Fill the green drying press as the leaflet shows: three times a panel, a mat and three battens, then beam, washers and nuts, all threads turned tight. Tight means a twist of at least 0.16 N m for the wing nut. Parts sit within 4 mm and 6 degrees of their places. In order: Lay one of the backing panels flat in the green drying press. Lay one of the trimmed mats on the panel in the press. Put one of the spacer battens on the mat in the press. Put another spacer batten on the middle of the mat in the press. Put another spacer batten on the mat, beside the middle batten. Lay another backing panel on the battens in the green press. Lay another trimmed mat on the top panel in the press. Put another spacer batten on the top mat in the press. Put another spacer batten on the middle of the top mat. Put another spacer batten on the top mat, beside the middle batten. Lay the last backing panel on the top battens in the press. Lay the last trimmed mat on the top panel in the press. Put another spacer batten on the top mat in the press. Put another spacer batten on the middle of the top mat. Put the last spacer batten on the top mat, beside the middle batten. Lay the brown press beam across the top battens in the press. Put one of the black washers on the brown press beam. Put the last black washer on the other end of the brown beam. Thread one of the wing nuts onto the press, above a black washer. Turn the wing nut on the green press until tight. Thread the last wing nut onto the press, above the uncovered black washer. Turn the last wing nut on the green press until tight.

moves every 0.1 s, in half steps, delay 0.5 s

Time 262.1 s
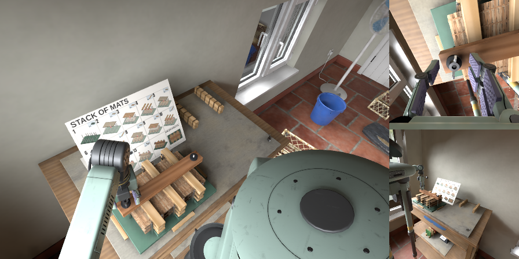C549 R466676329500600500577500563054e467634241

R502500499500382500500e504496501
R502500499500380500480e502496499
R500500500500382500500e516480498
R500500500500388500460e518478497
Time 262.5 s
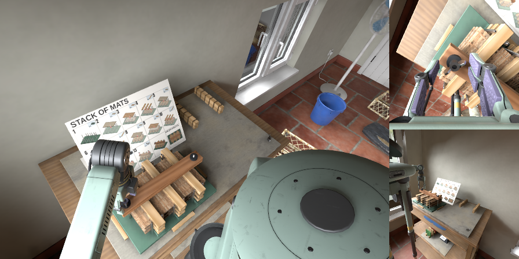C549 R466676329500600500488500599054e468633241

R502500499500430500460
R500500500500474500462e502498499
R502500499499496498500
hold
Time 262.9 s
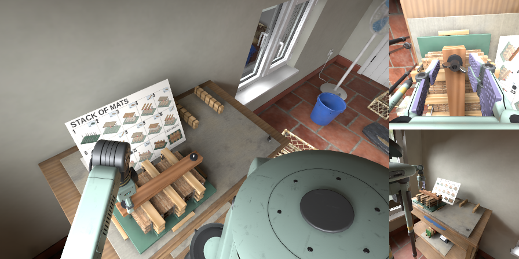C549 R466676329500600500415500553043e470631240

hold
hold
hold
R499500498500508500500
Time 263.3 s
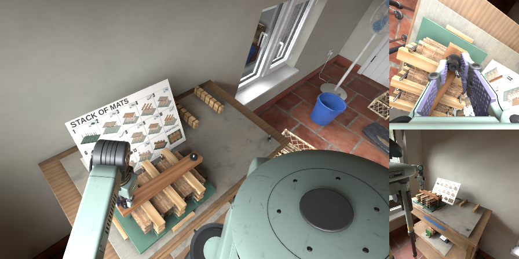C549 R467676329500600500406500534016e471630240

R499500498500550500500
R499500498500594500500
R499500498500614500500e443572520
R500500500500620500500e455558519
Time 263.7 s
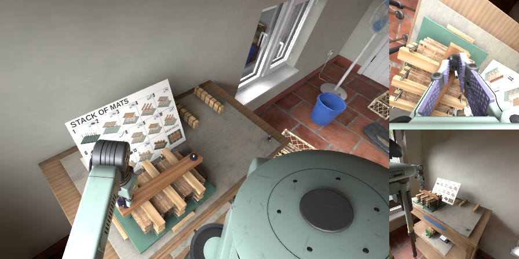C549 R467676329500600500406500534016e471630240

R500500500500618500500e485520506
R500500500500618500500e500500500
R498500501500618500500e500500500
R498500501500618500500e498504499
